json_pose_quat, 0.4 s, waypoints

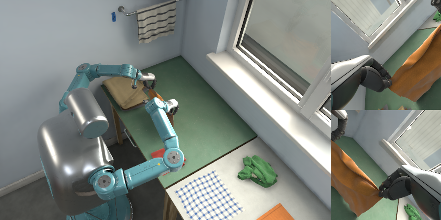R 576 17 1043, 18 3 -98, 97 15 18, 0, tips 15 37 126, 23 50 126, 4 51 126. L 581 262 1020, 18 -2 -98, -98 10 -18, 0, tips 15 -40 123, 21 -54 125, 4 -53 124. Base. Camera 35 -736 2218, 34 52 -78, 86 -52 3
{"right": {"position": [0.576, 0.017, 1.043], "rotation": [0.060, 0.648, 0.756, 0.070], "gripper": 0.000, "thumb": [0.015, 0.037, 0.126], "index": [0.023, 0.050, 0.126], "middle": [0.004, 0.051, 0.126]}, "left": {"position": [0.581, 0.262, 1.020], "rotation": [0.061, -0.669, 0.738, -0.069], "gripper": 0.000, "thumb": [0.015, -0.040, 0.123], "index": [0.021, -0.054, 0.125], "middle": [0.004, -0.053, 0.124]}, "base": [0.000, 0.000, 0.000]}

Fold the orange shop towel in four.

{"right": {"position": [0.543, 0.017, 1.007], "rotation": [0.032, 0.650, 0.758, 0.036], "thumb": [0.017, 0.055, 0.120], "index": [0.020, 0.039, 0.121], "middle": [0.004, 0.045, 0.123]}, "left": {"position": [0.548, 0.262, 0.984], "rotation": [0.032, -0.672, 0.739, -0.038], "thumb": [0.016, -0.045, 0.121], "index": [0.021, -0.050, 0.123]}}
